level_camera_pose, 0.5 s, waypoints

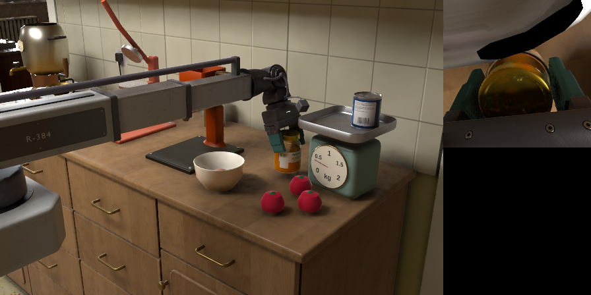R 177 457 1235, 25 93 -28, -75 0 -67, 69. Camera 554, 0 35 94, 100 1 0
R544614559525593472425500433069

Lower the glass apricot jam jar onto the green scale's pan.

R542614562525593472426500433059
